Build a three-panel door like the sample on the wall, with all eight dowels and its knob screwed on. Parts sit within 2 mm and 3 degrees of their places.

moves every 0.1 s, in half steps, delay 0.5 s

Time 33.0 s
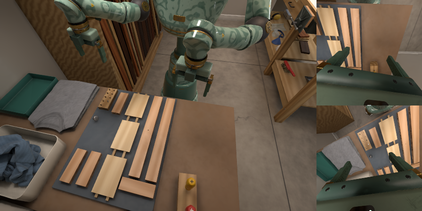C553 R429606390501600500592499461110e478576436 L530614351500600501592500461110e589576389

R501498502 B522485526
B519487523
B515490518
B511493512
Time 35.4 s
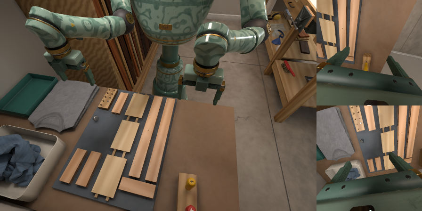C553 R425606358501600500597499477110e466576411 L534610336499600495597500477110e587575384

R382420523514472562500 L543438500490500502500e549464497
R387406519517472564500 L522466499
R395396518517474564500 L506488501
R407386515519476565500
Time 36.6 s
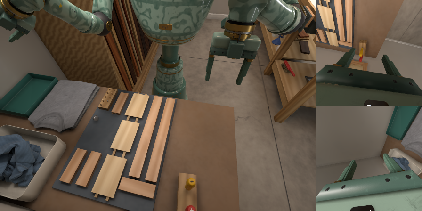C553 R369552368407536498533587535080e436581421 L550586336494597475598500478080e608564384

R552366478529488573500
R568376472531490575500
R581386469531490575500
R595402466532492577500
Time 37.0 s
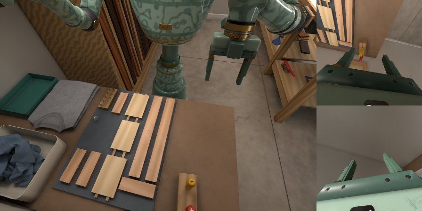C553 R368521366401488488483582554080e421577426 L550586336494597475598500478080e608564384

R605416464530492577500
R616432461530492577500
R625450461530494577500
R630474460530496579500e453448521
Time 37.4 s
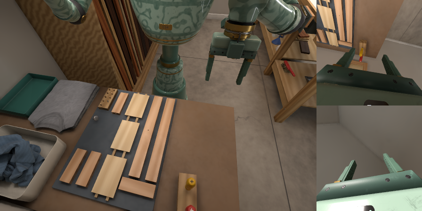C553 R379498361418449476447554566080e411572429 L550586336494597475598500478080e608564384

R630496460531496581500
R629518463531496581500
R625538463528496580500
R620558467528494580500
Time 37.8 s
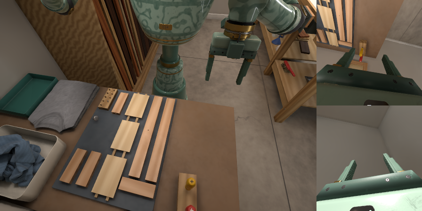C553 R405480353461419456428497569080e399561433 L550586336494597475598500478080e608564384

R610574471528494580500
R599590477526494580500
R587604484526494580500
R572618490526492580500
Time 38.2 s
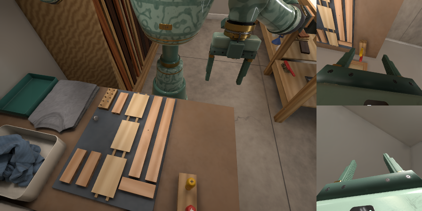C553 R432483344509422438444444562080e392552436 L550586336494597475598500478080e608564384

R559626497526492580500e490480509
R540634505526490578500e495496507
R524638515526488578500e495494507
R506642527526486578500
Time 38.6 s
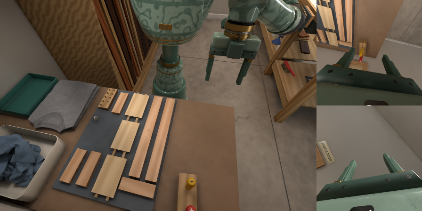C553 R453501339548452427485413547080e388545438 L550586336494597475598500478080e608564384

R487642534526486576500
R469636542525484574500
R454630551527484572500
R440618561527482572500
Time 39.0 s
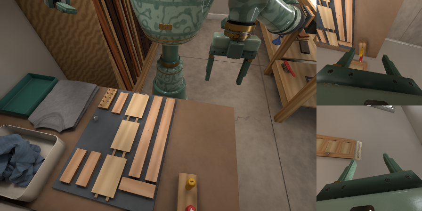C553 R462529340567499426533411532080e386543440 L550586336494597475598500478080e608564384

R429608567528480570500
R417596576530480567500
R410582582529480565500
R409562586528478559500
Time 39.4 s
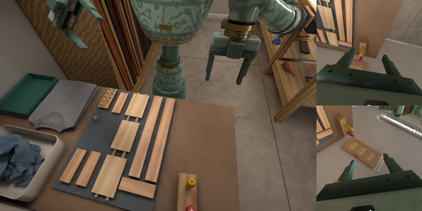C553 R457558348562547437573436524080e384539444 L550586336494597475598500478080e608564384

R415544585526480553500
R425528576522484544500
R444514562518486533500
R469506536510492518500
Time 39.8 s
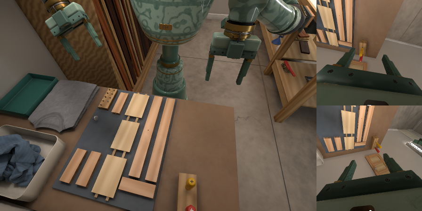C553 R440579363537582457592472527080e382534449 L550586336494597475598500478080e608564384

R489502513504498507500
R498500500
hold
R502498500
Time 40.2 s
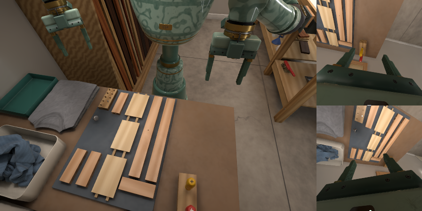C553 R424586379513596474593498537080e380530456 L550586336494597475598500478080e608564384

hold
hold
R502498500
hold
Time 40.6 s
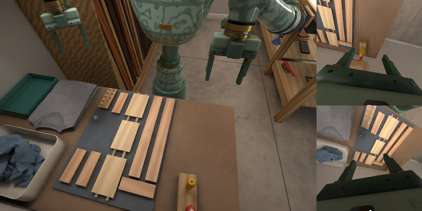C553 R423586381510597476593500538080e380530456 L550586336494597475598500478080e608564384

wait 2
R500502502 L500500500
R500508502e500506500 L500506500e515490495
R500516502e500518500 L500516500e524484490
R500524500e500532498 L502526500e526492490
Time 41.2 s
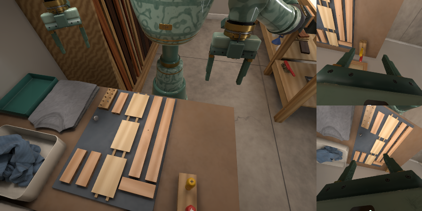C553 R423586380510597476593500537080e380530456 L550586336494597475598500478080e608564384

R500534500e500540498 L502534500e521504491
R500542500e500546498 L500542502e519514492
R500550502e500550498 L500550500e515522495
R500554502e500552498 L500554500e513526495
R500550500500500500500e500550498 L500550500e509530496
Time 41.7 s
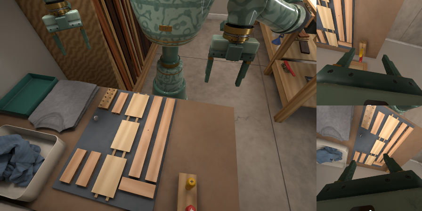C553 R423589381510597476593500537080e380533456 L550589335494597474598500478080e612563382

R500544500e500546498 L500544502e507530496
R500538500e500542498 L500538502e507528494
R500540502e500544498 L500540502e507530494
R500544502e500546498 L500542500e505532495
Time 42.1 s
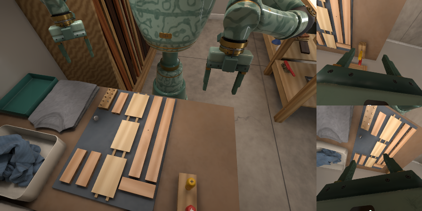C553 R423600381510597476593500537080e380544456 L550600335495597475598500478080e615567381

R500542500e500544498 L500540500e505532495
R500538500e497542497 L500540500e505532493
R500540500e497544497 L500542500e505534493
R500546500e497546497 L500544500e505536493
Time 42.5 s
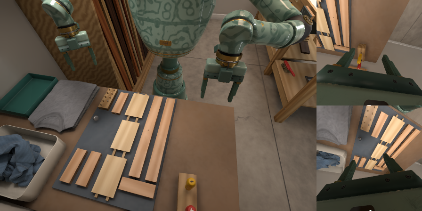C553 R423609381510597476593500537080e379553455 L550609336494597475598500478080e616573380

R500548500e497548497 L500546502e505536495
R500544502e498546498 L500544502e505536493
R500542502e498546498 L500544500e505536493
R500542500e497546497 L500544500e505536493
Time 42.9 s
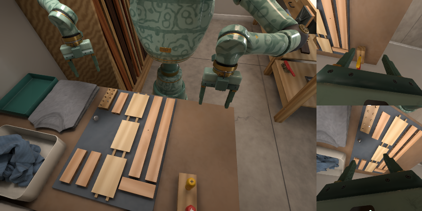C553 R423618381510597476593500537080e379563455 L550618335494597475598500478080e617580378

R500544500e497546497 L500544500e505538493
R500548502e497548497 L500546500e505540493
R500546502e497546497 L500544500e505538493
R500544500e497546497 L500544502e505536493
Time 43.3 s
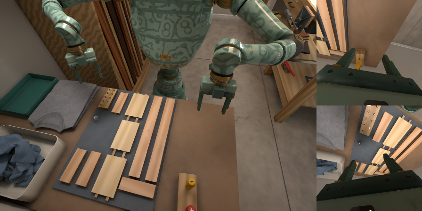C553 R423627381510597476593500537080e379572455 L550628335494597475598500478080e618588377

R500542500e497544497 L500544502e505536493
R500542502e497544497 L500542500e504536491
R500542500e497544497 L500542500e504536491
R500542500e497542497 L500540500e504534491
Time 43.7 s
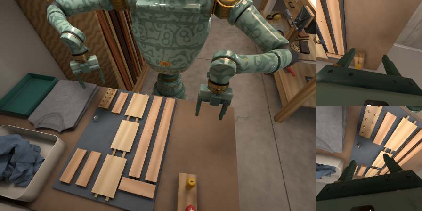C553 R423637381510597476593500537080e378582455 L550637335494597475598500478080e619596375

R500540502e497540497 L500538502e504532491
R500532502e497540497 L500534502e506530488
R500524502e497536497 L500524500e506524488
R500514500e498522498 L500514500e505512493
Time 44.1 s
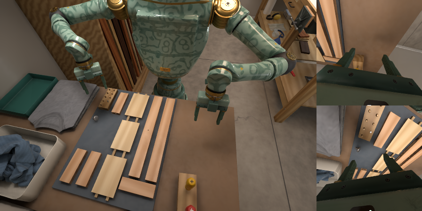C553 R423646381510597476593500537080e377592454 L550647335494597475598500478080e620604373

Le503500497
hold
hold
hold
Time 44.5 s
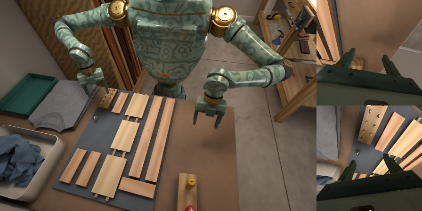C553 R423653381510597476593500537080e377600454 L550654335494597475598500478080e621610371

L491488504504502499500
L476476510506502499486
L446484514512502497500
L419502521516504498500
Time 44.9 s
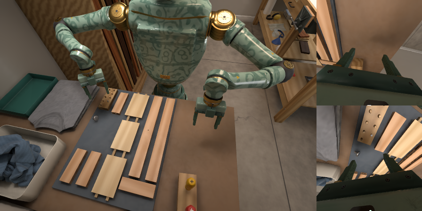C553 R423654381510597476593500537080e376601454 L550654335494597475598500478080e622610371

R500502500 L402522522518504498500
L399536525516502496500
L399546525516500496500
L401552525514500497500e399536478
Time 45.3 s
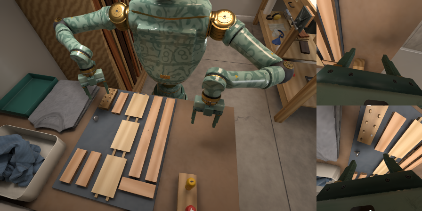C553 R423654381510597476593500537080e376601454 L544651337495598479597500477066e616608366

L406560521512500497500
L416562519510500498500
L440556516508498498500
L463544510
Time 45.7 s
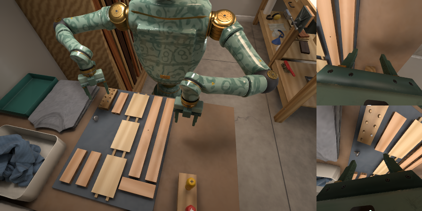C553 R423654381510597476593500537080e376601454 L524658342497600492597500475066e596611357

L484526504
hold
hold
hold
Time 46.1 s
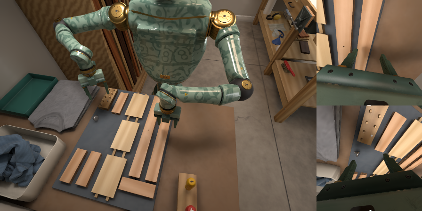C553 R423654381510597476593500537080e376601454 L507670346501600500597499476066e578618355

hold
hold
hold
L499514496
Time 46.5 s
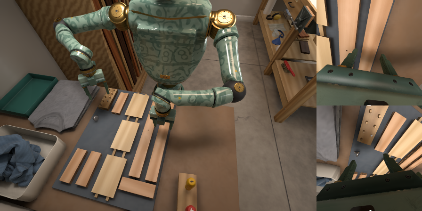C553 R423654381510597476593500537080e376601454 L505673346500600500597500476066e576621356

L498528492
L499536494
L499536496
L500534498
L500530500
L502518502
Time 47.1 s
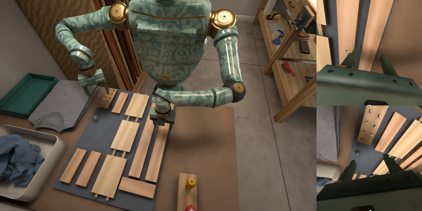C553 R423654381510597476593500537080e376601454 L504676345500600500597500476066e576622357

Le501512506
hold
hold
hold
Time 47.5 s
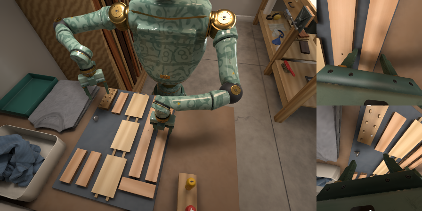C553 R423654381510597476593500537080e376601454 L504684345500600500597500476066e575627359

L500498500500500500460
L500500500502500500460
L500500500500500500460
L500500500500500500490
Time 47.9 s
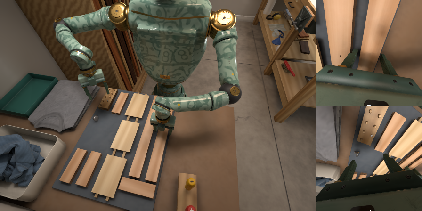C553 R423654381510597476593500537080e376601454 L504684345500600500597500476066e575628359

L500500500500500500490
L500500500500500500490
hold
hold
hold
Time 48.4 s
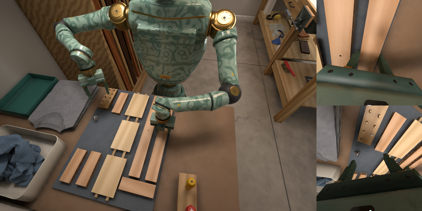C553 R423654381510597476593500537080e376601454 L504684345500600500597500476050e575628359

hold
L500476502
L502450502498506502500
L507426503494528508500
L516418509486552511500
L532420515479574515500
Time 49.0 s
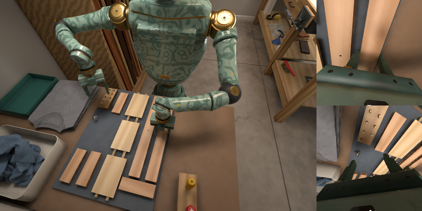C553 R423654381510597476593500537080e376601454 L504684345500600500597500476050e575628359

L546428520474588514500e581498514
L555440524472592511500
L557450526468592505500
L557458524467592501500
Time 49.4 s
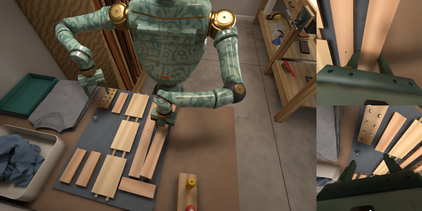C553 R423654381510597476593500537080e376601454 L506672345495600496590503457050e580622357

L554466523468592495500
L551476519469592489500
L549484516470592484500e555500535
L543494509473590481500
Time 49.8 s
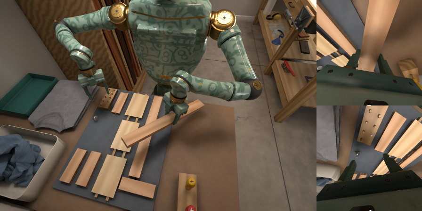C553 R423654381510597476593500537080e376601454 L516659350479596484544495410050e598622361

L537506502476590477500
L529518493481590471500
L522530489486592466500
L513544483492592465500
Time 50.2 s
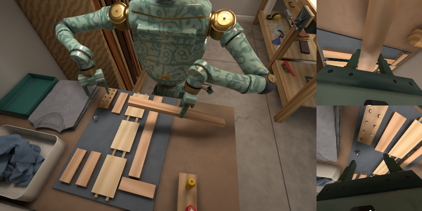C553 R423654381510597476593500537080e376601454 L527653354472594480476473407050e612621369

L507556478498590466500e463528490
L501572475507588468500
L496584474511582469500
L495586479510556479500
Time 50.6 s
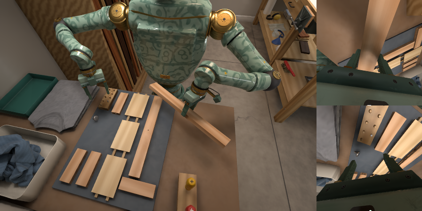C553 R423654381510597476593500537080e376601454 L534657353478596485418473449050e615622371

L497576486504528491500
L499556496500510498500
L500534500
L500514500
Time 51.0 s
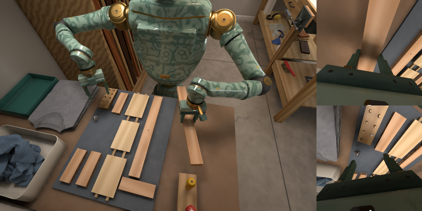C553 R423654381510597476593500537080e376601454 L534672348496600498401496511050e605628368

hold
hold
L500498502
hold
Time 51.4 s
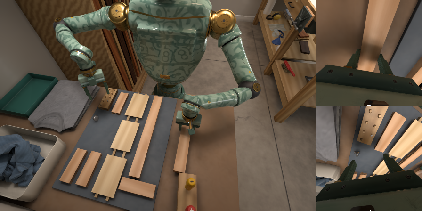C553 R423654381510597476593500537080e376601454 L534685346500600500403500525050e602634371

L500502502
L500506500
L500508500
L500506500
L500498500
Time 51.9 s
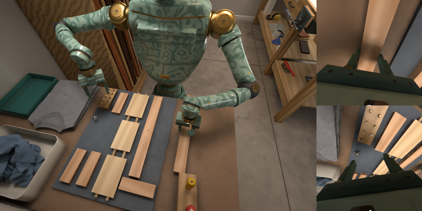C553 R423654381510597476593500537080e376601454 L534686346500600500403500524050e602635371

hold
hold
hold
hold
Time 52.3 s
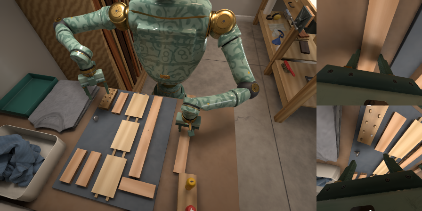C553 R423654381510597476593500537080e376601454 L534687346499600500403499524050e602636372

hold
L500498500500500500518
hold
hold
hold
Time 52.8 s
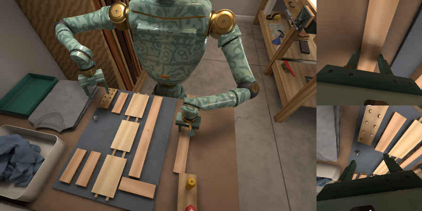C553 R423654381510597476593500537080e376601454 L534687346499600500403499524050e601636372

hold
L500500502
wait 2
L500496500
L500478500
L498460500500500498504
L490448502501498494500
L475448506504494489500
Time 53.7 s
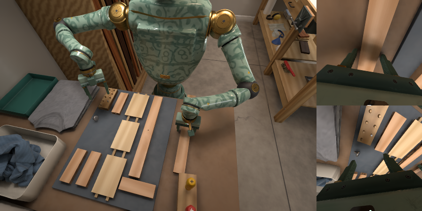C553 R423654381510597476593500537080e376601454 L534687346499600500403499524068e601636372

L445458508504492483500
L414470509503492479500
L395478507502494483500
L386480505
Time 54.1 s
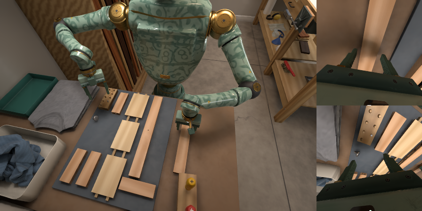C553 R423654381510597476593500537080e376601454 L533680346501600500403501524072e601632368

L385478501499500504500e392492494
L386476495497504513500e407504507
L397482490496508519500
L411492489497508521500
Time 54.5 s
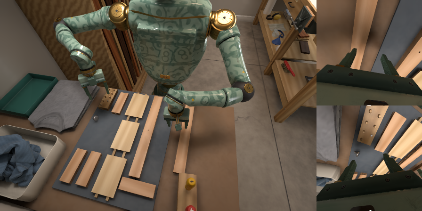C553 R423654381510597476593500537080e376601454 L517674348514599503403513519072e581624358

L443512492498506517500
L470526494
L489522498
L498508498499500504500
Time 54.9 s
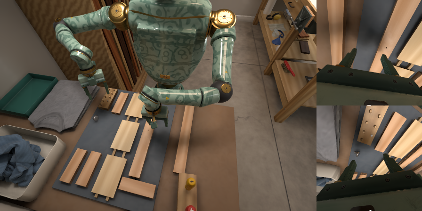C553 R423654381510597476593500537080e376601454 L494669347508600501403508521072e560623358

hold
hold
hold
hold
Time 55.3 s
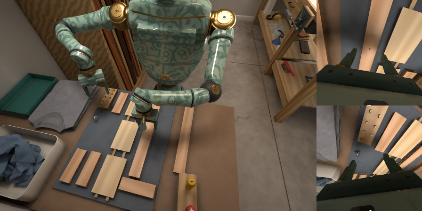C553 R423654381510597476593500537080e376601454 L485673345502600500403501523072e554626361

hold
L500514502
L500528502
L502536502
L502538502
L502536502
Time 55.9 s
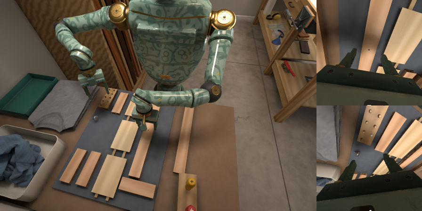C553 R423654381510597476593500537080e376601454 L485673345500600500403500523072e555627361

L500530502
L500518500
hold
hold
